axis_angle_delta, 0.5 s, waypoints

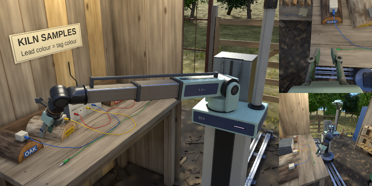R 814 -538 1092, 4 -53 -84, -100 -7 0, 34. Base. Camera 1427 409 1680, -76 -53 -37, -56 83 -4

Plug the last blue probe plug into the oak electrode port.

done
